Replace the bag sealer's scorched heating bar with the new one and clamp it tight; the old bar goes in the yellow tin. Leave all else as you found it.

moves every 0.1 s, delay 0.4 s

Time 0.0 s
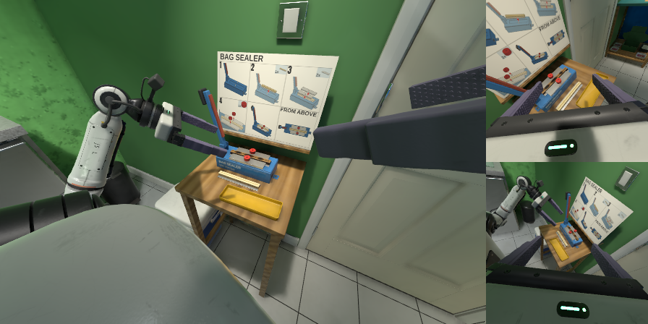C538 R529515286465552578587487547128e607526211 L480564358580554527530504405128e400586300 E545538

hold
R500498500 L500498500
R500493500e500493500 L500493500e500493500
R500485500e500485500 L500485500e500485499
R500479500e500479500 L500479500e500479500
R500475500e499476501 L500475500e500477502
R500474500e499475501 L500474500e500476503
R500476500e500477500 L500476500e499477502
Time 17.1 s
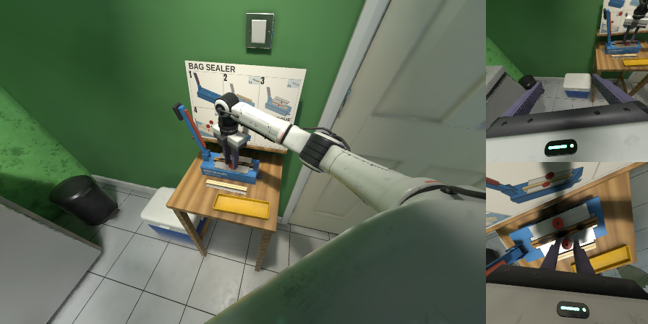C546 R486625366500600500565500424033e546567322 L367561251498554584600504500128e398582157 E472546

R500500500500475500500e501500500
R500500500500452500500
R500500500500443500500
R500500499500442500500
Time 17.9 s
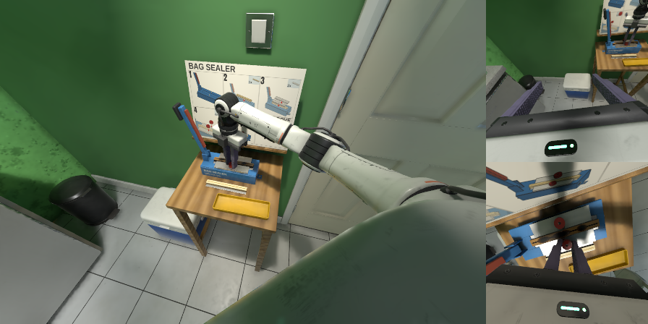C546 R486625366500600500583500445025e546566323 L367561251498554584600504500128e398582157 E472546

R501500499500441500500
R501500499500442500500
R501500499499442500500
R501500500499441499500e500497500
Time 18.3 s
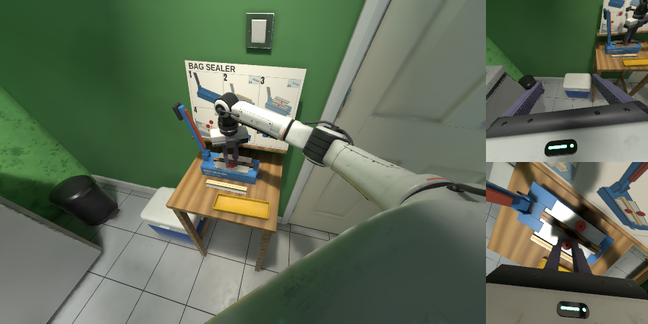C546 R486625366500600500595500531025e548563324 L367561251498554584600504500128e398582157 E472546

R501500500500441499500
R501500500500441500500
R501500500500441500500
R501500500500442499500
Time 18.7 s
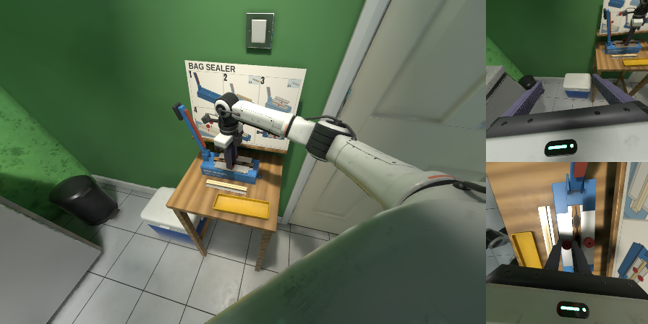C546 R486625366500600500536500593025e549560325 L367561251498554584600504500128e398582157 E472546

R501500500500442499500
R501500500500441500500
R501500500500441500500
R501500500500441500500
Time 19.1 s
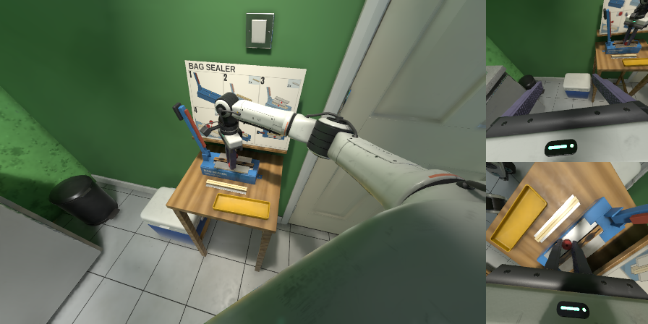C546 R486625366500600500449500586025e550558326 L367561251498554584600504500128e398582157 E472546

R501500500500441500500
R500500500500445500510
R500500500500466500509
hold
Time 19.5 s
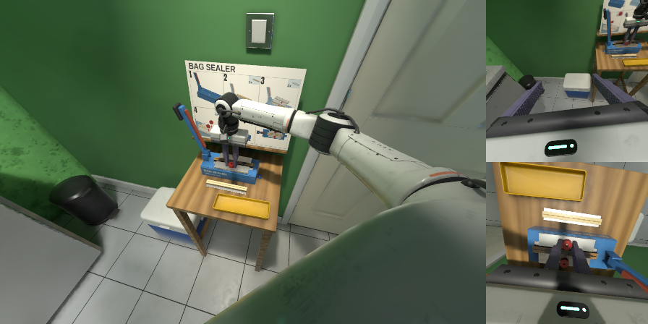C546 R486625366500600500401500515025e550556327 L367561251498554584600504500128e399582157 E472546

hold
R500499500500500500500
hold
hold
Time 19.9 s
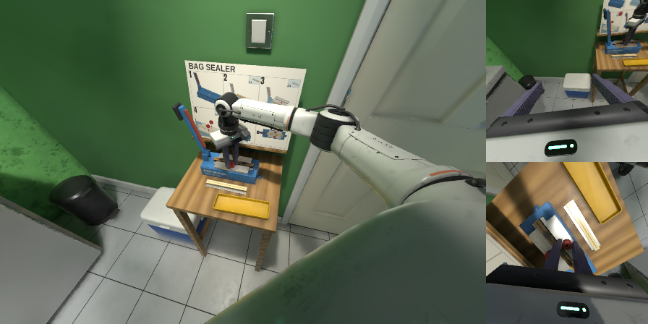C546 R486625366500600500417500444035e550554327 L367561251498554584600504500128e398582157 E472546

hold
hold
hold
R500501500500525500500
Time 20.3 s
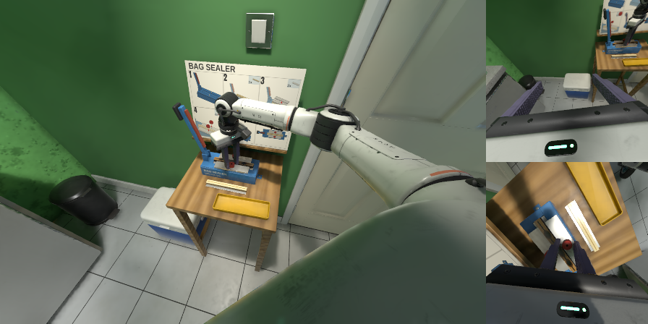C546 R486625366500600500418500443033e550554327 L367561251498554584600504500128e398582157 E472546

R499501500500549500500
R499501500500558500500e498507498
R500500501500559500500
R500500500500559500500
R500500500500558500500
R499500500500558500500
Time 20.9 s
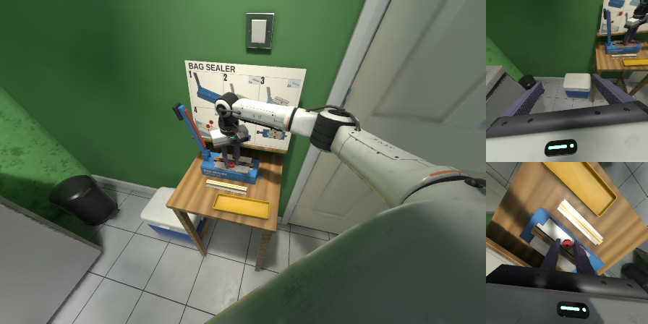C546 R486625366500600500403500476034e550555327 L367561251498554584600504500128e398582157 E472546

R500500500500559500500
R500500500500559500500
R501500500500559500500e499508498
R500500500501559500500
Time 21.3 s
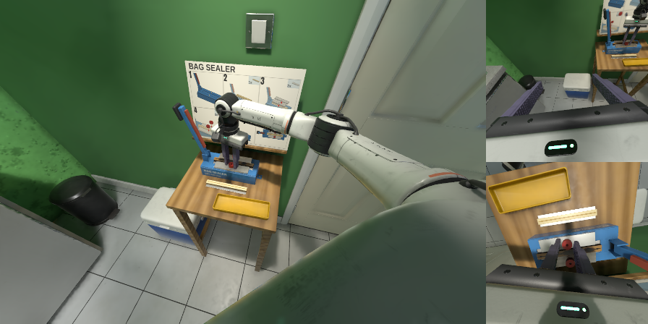C546 R486625366500600500421500561034e550557326 L367561251498554584600504500128e399583157 E472546

R500500500501558500500
R500500500500558500500
R500500500500559500500
R499500500500559500500
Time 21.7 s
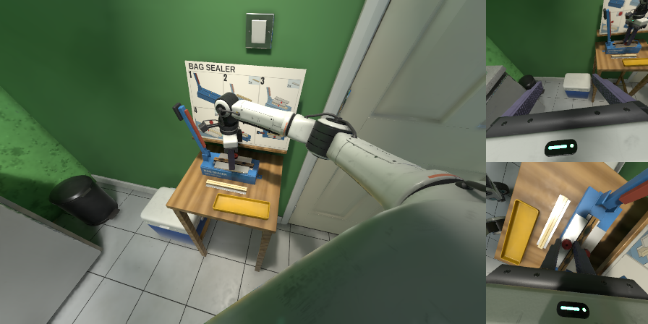C546 R486625366500600500498500600034e549559326 L367561251498554584600504500128e399582157 E472546

R500500500500559500500
R500500500500559500500
R500500500500558500500e496509496
R500500500500558500500
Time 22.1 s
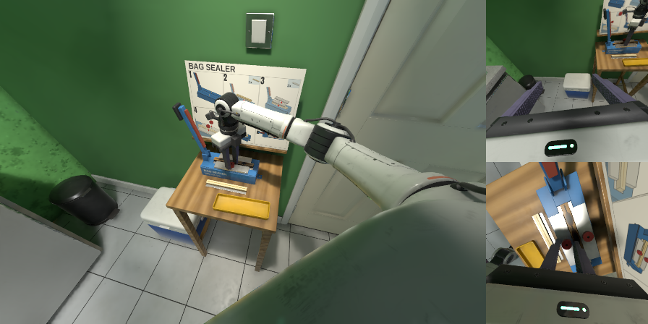C546 R486625366500600500577500564034e548562325 L367561251498554584600504500128e398582157 E472546

R500501499500559500500
R500500500500559500500
R500500500500555499467
R500500500500534499500
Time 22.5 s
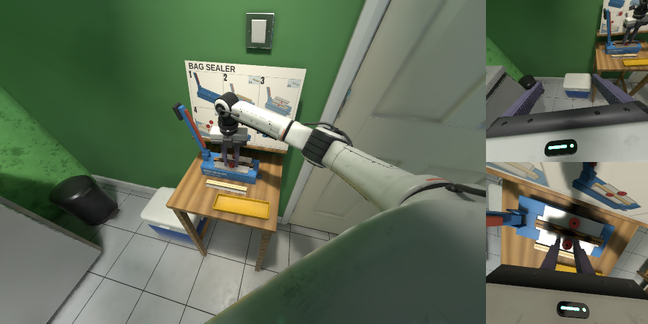C546 R486625367500600500598500480034e547565323 L367561251498554584600504500128e398582157 E472546

hold
R500500500500501500500
R500500500
hold
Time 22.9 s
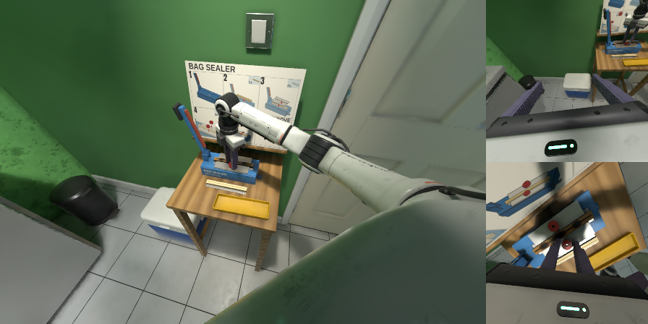C546 R486625366500600500548500412034e546568322 L367561251498554584600504500128e399582157 E472546

R500500500500496500500
R500500500500475500500
R500500500500453500500
R500500500500443500500
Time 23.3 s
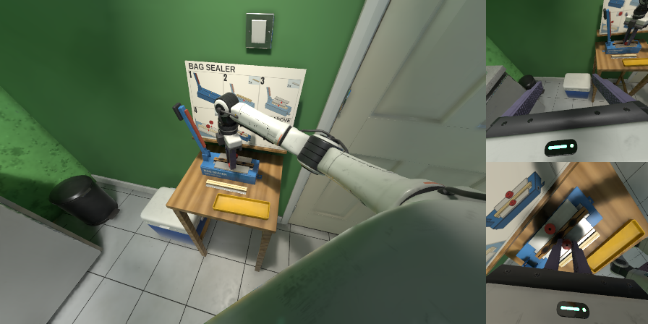C546 R486625366500600500539500408025e545568322 L367561251498554584600504500128e399582157 E472546

R500500500500442500500
R500500500500442500500e503496502
R500500500500441500500
R500500500500441500500
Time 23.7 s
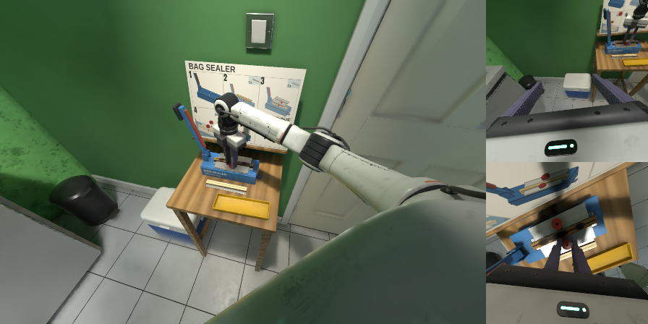C546 R486625366500600500577500436025e546567323 L367561251498554584600504500128e399583157 E472546

R500500500500441500500
R500500500500441500500
R500500500500441500500
R500500500500441500500
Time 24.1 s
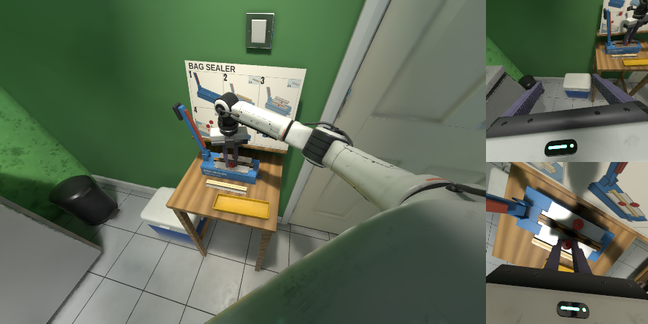C546 R486625366500600500598500520025e548564324 L367561251498554584600504500128e398582157 E472546

R500500500500442499500
R500500500500442499500
R500500500500441500500
R500500500500441500500
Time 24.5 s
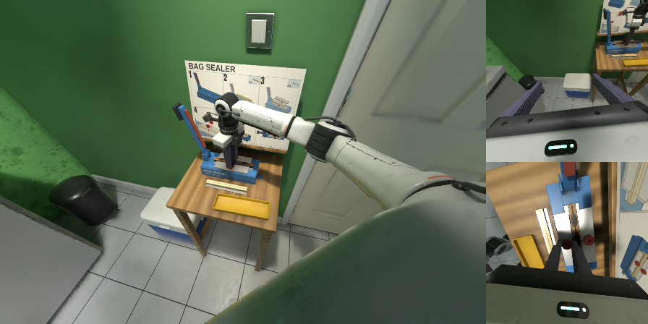C546 R486625366500600500545500589025e549561325 L367561251498554584600504500128e398582157 E472546

R500500500500441500500e500498501
R500500500500441500500
R500500500500441500500
R500500500500441499500
